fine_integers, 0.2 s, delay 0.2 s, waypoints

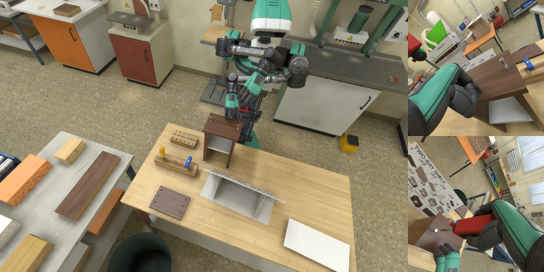R 566 9 539, 2 -36 -93, 100 1 2, 37, tips 15 20 125, 22 71 126, 4 72 125, -13 64 121, -27 66 109. L 516 -75 335, 31 6 -95, -92 -24 -32, 0, tips 21 -44 80, 17 -50 125, 6 -44 75, -10 -40 66, -22 -39 60. Base. Camera 1312 44 1209, -58 -18 -80, -33 94 3
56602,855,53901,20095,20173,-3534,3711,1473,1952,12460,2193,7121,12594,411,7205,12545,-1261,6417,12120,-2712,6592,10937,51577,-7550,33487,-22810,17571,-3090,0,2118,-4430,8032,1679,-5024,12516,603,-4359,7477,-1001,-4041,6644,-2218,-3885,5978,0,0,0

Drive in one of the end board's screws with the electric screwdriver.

56807,968,53530,20139,20215,-3518,2114,1567,3594,12140,2121,6115,12368,389,6535,12370,-1214,6451,12136,-2701,6590,10939,51948,-7357,32035,-22882,17651,-2781,0,2202,-4479,7996,1482,-5896,12712,605,-4359,7469,-993,-4064,6637,-2213,-3887,5970,-31,4,0
